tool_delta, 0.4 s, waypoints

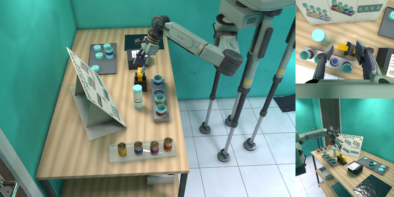R -50 842 1096, -41 90 -15, -34 0 94, 64. Base. Camera 1031, -1 70 71, 100 2 0

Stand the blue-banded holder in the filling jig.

R529601519493500513500 B500500500
